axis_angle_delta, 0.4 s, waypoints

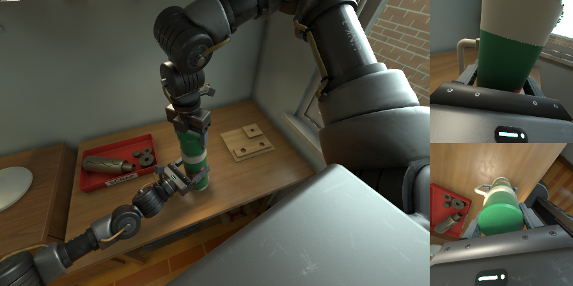R 447 -169 260, 0 0 -100, -87 -50 0, 73. L 451 -182 130, 23 -97 1, -97 -23 0, 82. Base. Camera 116 -42 657, 55 -35 -76, -54 -84 0

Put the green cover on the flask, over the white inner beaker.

right position: 0.0 0.0 -1.6; rotation: -0.47 0.69 -0.56 0.3; gripper: 6.3
left position: 0.1 0.0 0.0; rotation: 0.03 0.21 0.98 0.9; gripper: 7.2
base: 0.0 0.0 0.0
